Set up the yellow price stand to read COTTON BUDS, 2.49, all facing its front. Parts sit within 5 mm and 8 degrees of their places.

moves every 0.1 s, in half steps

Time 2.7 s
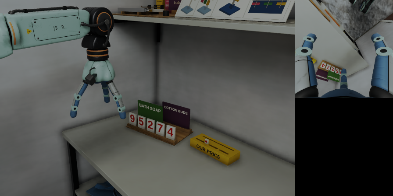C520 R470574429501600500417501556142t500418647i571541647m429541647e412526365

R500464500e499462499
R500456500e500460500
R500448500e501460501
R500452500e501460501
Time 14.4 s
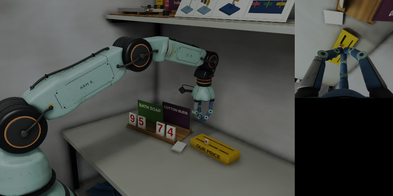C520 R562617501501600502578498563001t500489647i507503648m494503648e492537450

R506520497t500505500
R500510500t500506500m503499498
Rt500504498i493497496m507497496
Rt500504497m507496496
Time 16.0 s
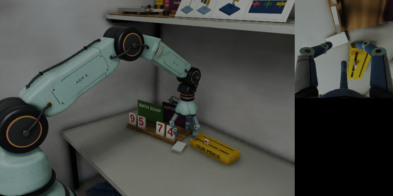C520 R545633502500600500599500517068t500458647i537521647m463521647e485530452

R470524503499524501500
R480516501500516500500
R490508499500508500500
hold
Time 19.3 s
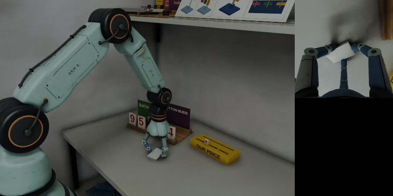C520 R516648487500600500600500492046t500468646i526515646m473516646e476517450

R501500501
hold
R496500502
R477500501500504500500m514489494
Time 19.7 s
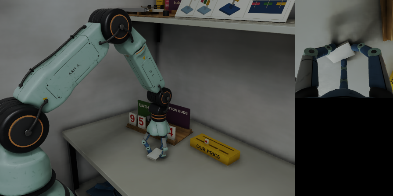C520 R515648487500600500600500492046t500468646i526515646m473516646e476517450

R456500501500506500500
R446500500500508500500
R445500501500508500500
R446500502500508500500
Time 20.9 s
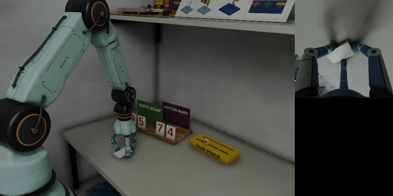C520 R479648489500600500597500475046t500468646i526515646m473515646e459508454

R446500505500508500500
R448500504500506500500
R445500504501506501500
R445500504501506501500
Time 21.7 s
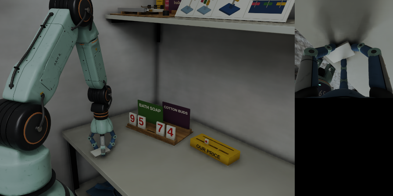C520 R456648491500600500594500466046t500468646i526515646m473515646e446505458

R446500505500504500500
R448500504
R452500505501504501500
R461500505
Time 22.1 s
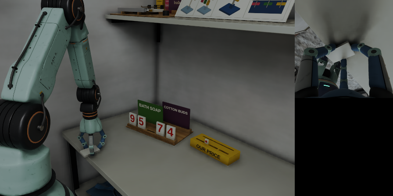C520 R445648492500600500593500463046t500468646i526515646m473515646e440504459

R470500503
R484500499
hold
R500500500500502500500
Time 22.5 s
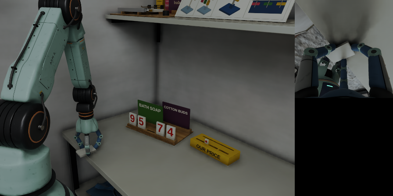C520 R442648492500600500593500463046t500468646i526515646m473515646e437504460

hold
Ri488493496m513488494
Rt500509497i491494497m510491496
R500498500t500503499i497498499m504497499
Rt500499500i501501500m499501500
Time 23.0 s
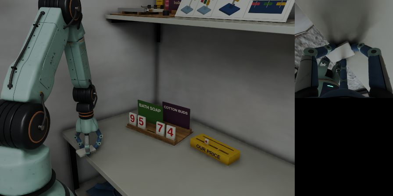C520 R442648492500600500593500463047t500467646i526515646m472515646e437504460

R500498500t500497500i503502500m498502500
R500498500t500496500i504502500m496503500
R500496500t500491500i509505500m492505500
R500494500t500494500m493504500
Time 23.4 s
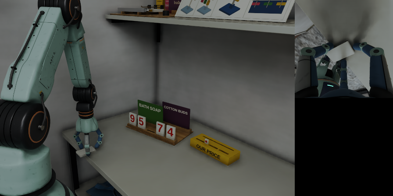C520 R442647492500600500593500463061t500460646i532518646m466519646e437504459

R500490500m496503500
R500484500
R500478500
R500474500499498501500t500505501i495498501m505497501
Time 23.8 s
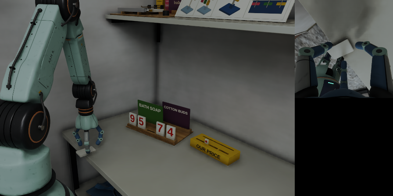C520 R442643492500600500593500463067t500458646i536520646m464521646e437501457

R501472499496496502500t500511501i490495501m510494501
R503474494493492502500t500512500i490495500m510494500
R502480491492486503500t500511500i490494500m510494500
R501486487489484506500t500505498i495497498m506497498
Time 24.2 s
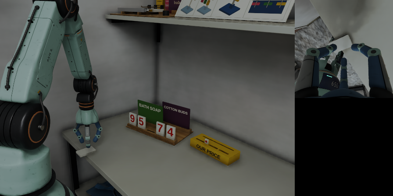C520 R442638491498600495595500470041t500472647i525515647m475514647e436499453

R499488486485482508500t500503500i497498500m504498500
R499488486483478509500t500504499i496497499m505497498
R498490485484474512500t500509498i490494497m510494496
R498492482484474515500t500501500i498499500m502498500
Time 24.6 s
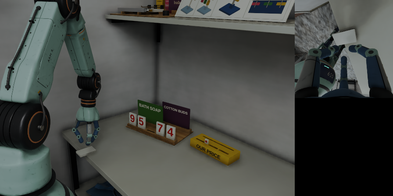C520 R441635487492598482599506487025t500479645i518510644m483510644e438499453

R498492482482472516500t500497501i502501501m496502502
R495490482482472519500i505503502
R494490483481472521500
R496492483482474519500
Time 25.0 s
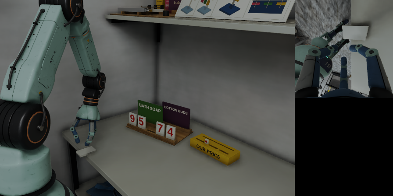C520 R440633482484593466598519507035t500474646i522513646m478513647e440502456

R496492483484474521500
R495492482484474523500
R498494482484474523500
R499494483483474522500
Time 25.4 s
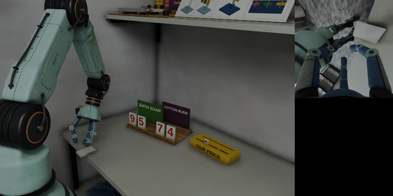C520 R440631478477584451590537522035t500474646i522513646m478513647e442505460

R499494483483474522500
R501494482484476523500
R502494480484476523500
R502494480483476522500
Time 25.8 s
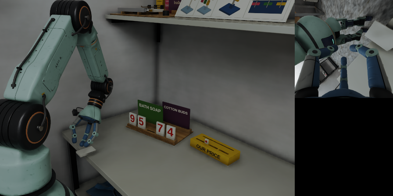C520 R440630473474573437577555532035t500474646i522513646m478513647e444511465

R502496483483476522500
R502496483484476523500
R503496481484476523500
R503496481483476522500
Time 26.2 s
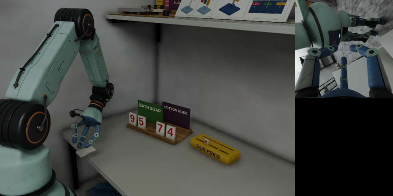C520 R440628469475560424559572537035t500474646i522513646m478513647e444517469

R502498489488486513500
hold
R500498500500500500500
hold
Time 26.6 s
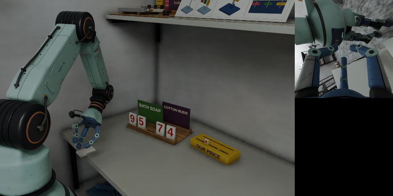C520 R441628468476556421555575537035t500474646i522513646m478513647e444519471

R500500500499498501500
R501498493493490510500
R504496487488480519500
R504496484484476523500
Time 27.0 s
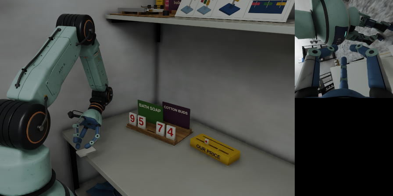C520 R441627466479549415543582537035t500474646i522513646m478513647e444522473

R504496484481476523500
R502496486483476522500
R502496486483476525500
R502496486483476525500
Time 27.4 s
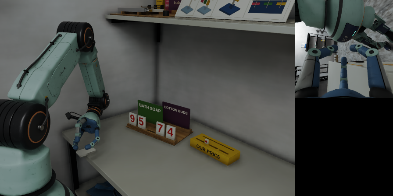C520 R442625462488533407520593531035t500474646i522513646m478513647e442528477

R502496489483476522500
R501494490483478522500
R501496490481478523500
R501496490481476523500
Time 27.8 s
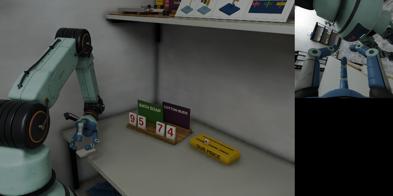C520 R443624460500519402499598519035t500474646i522513646m478513647e439534481

R501496490481476523500
R500496492481478523500
R500498492480478525500
R500498494480478522500
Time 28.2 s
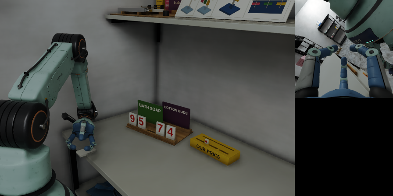C520 R443623458515506401479598503035t500474646i522513646m478513647e434539484

R500498494480478522500
R500498494480480522500
R498498493478480524500
R498498496480482522500
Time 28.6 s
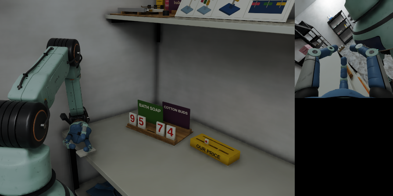C520 R444622457530494405463591483035t500474646i522513646m478513647e428543486

R498500496484484518500
R500500497486486515500
R500500497488488513500
R500500497491490510500
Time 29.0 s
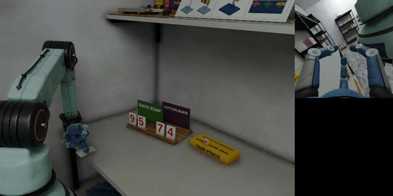C520 R444622456541489409456584470035t500474646i522513646m478513647e423545487

R499500499490492508500
R499500499492494506500
R500500500493494507500
R500500500493494507500
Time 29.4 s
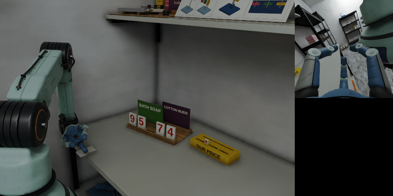C520 R444622456546486412453580462035t500474646i522513646m478513647e420547488

R499502499493494507500
R499502499493494505500
R500500500493496505500
R500500500493496507500
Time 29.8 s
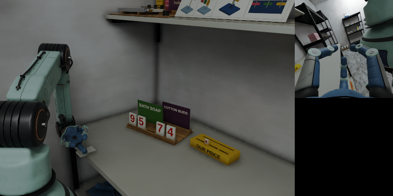C520 R444622456550483415451575456035t500474646i522513646m478513647e418548488

R500502497492494509500
R499502499490492508500
R499502499488492508500
R499502499485490511500
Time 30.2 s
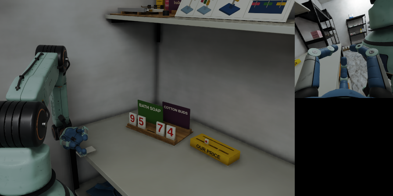C520 R444622456556479420449568447035t500474646i522513646m478513647e415549488

R499504499486490512500
R499502499490494508500
R500500500
hold
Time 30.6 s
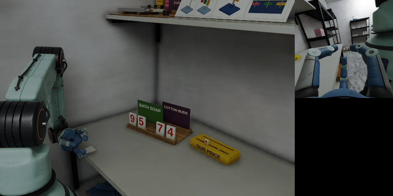C520 R444622456560477423448562441035t500474646i522513646m478513647e412551488

hold
R499504499489492509500
R496508499478486515500
R494510500472484515500
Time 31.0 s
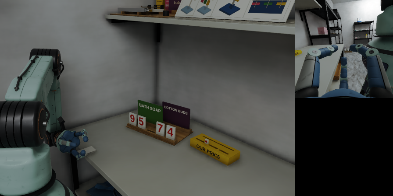C520 R443623456567474430448552432035t500474646i522513646m478513647e409553488

R496510499471484517500
R496512499468484517500
R494514500470486515500
R494516500469486513500
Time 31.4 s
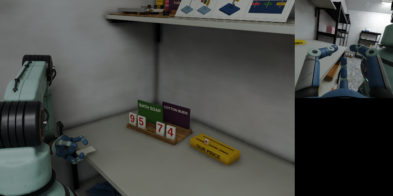C520 R443626457577468445452527417035t500474646i522513646m478513647e401558488

R494518500467486513500
R493520499465486511500
R493522499466488510500
R493522499466488510500
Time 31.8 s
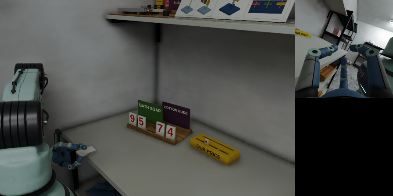C520 R441631457585462463460500408035t500474646i522513646m478513647e393566487

R494522500465488509500
R494524500466488507500
R492524500466488507500
R493524502465488506500
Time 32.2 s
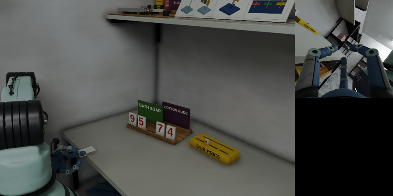C520 R440636458590459481469474409035t500474646i522513646m478513647e385574484

R493524502465490506500
R493524502465490506500
R493522505465488503500
R495522506465488503500
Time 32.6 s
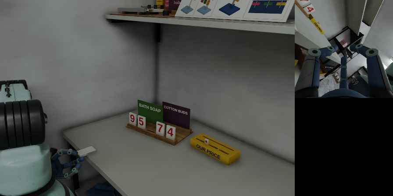C520 R439641459591459500478449417035t500474646i522513646m478513647e378581480

R493522507466490504500
R493520507468490503500
R493518507470490503500
R492518509470490503500
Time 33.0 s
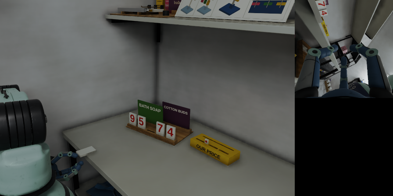C520 R437645461592463517485430431035t500474646i522513646m478513647e372585476

R492516512470490503500
R492514515470490503500
R491514516470490503500
R488512519468488503500
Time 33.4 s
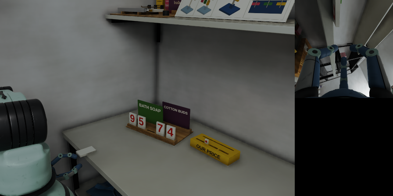C520 R435649465590471532491415448035t500474646i522513646m478513647e367585473

R487510523468488503500
R486508525468488503500
R486508528465488503500
R483504530465486503500
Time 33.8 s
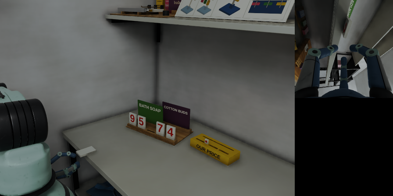C520 R432651471587483546496404471035t500474646i522513646m478513647e363581470

R482500532465486503500
R482498532468486503500
R480496533470486503500
R486494528476488502500
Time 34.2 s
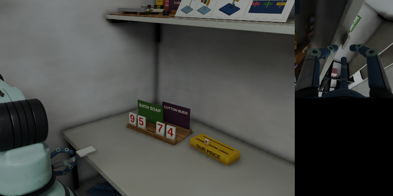C520 R427651479582496558500400494035t500474646i522513646m478513647e362573469

R491494519483492501500
R495496509492496500500
hold
hold
hold
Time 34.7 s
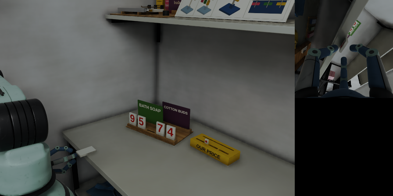C520 R426650480580500560500400500035t500474646i522513646m478513647e362568469

R510496507500498500500
R520494513499496501500
R523496516499496501500
R521498516
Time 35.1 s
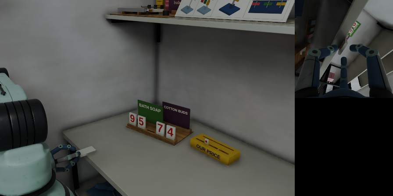C520 R429650483579501562501400501035t500474646i522513646m478513647e366568473

R521498516
R519500515t500505500i496498500m504498500
R513500509
Rt500505500i496498500m505497500
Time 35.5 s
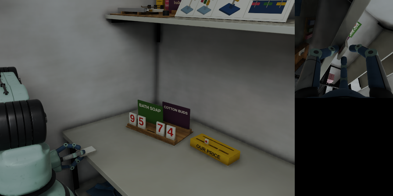C520 R433649486579501562501400501029t500478646i520512646m480512647e372568477

R501500501t500505500i496498500m505497500
R501500501t500505500i496498500m505497500
R501500501t500505500i496498500m505497500
Rt500505500i496498500m505497500
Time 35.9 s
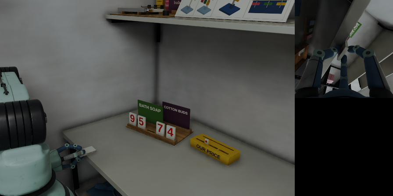C520 R434649486578501562501400501018t500484647i516509646m485508647e373568477

Rt500505500i496497500m505497500
Rt500501500i496497500m505497500
Rt500499500i496497500m501499499
Ri495497500
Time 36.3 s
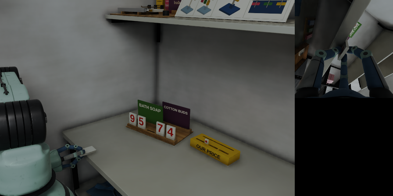C520 R434649486578501562501400501012t500485647i512507647m489507648e373568477

Ri495497500
Ri495497500
R501498501i494496499
R506482500504502501500t500506498i494496497m505497498
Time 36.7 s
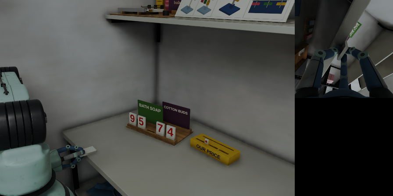C520 R434649486578501562501400501010t500483647i508505648m489506646e373567477

R510466498510506501500t500512494i488492491m512493493
R518458498518510501500t500518491i483489486m518490488
R528458496527516500500t500518491i483488486m516490489
R534464493531518499500t500517491i484487487
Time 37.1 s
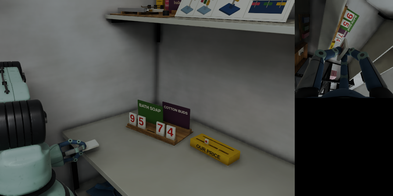C520 R438641485583494555501401488003t500486646i505505646m493505644e376562479

R532468492533520500500
R531474490533520500500
R532476489534518499500m514490491
R532478489534518499500
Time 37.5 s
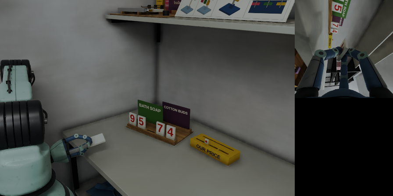C520 R445634483590482540498407463003t500486646i505505646m493505644e384562483

R529478489534518499500
R529478486534518499500i485486487
R529480486532518497500
R528480487532518497500
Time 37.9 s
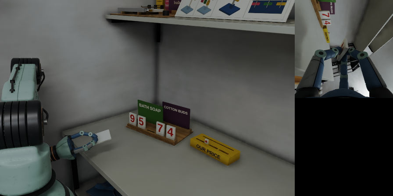C520 R452629479594473521490419442003t500486646i505504646m493504644e392561486

R526480489534518496500
R526480489532518497500i486485487m513490490
R526482489532518497500
R526482486532518497500
